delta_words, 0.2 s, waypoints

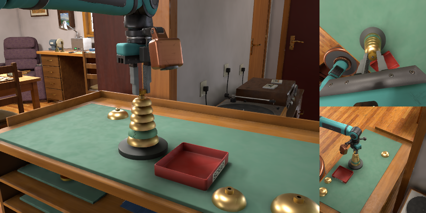R -51 159 701, 0 100 0, 83 0 56, 23. Camera 341, 0 28 96, 100 1 0

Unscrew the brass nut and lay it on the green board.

R up 1 ccw 36 close 23
